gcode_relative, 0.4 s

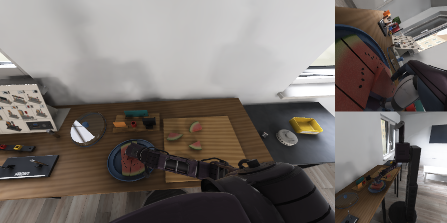R 391 83 44, 47 6 -88, 44 85 29, 23, tips 12 15 105, 13 63 106, 5 38 53, -8 36 47, -18 35 43. Base. Head -18 53. Camera 121 -25 699, 57 -19 -80, -31 -95 0

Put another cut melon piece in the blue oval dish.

G91 G1 X-0.2 Y0.7 Z0.7 A0.5 B0.0 C0.0 S30.4
M100 (thumb) -1.0 -15.3 1.2
M100 (index) -1.1 15.0 1.3
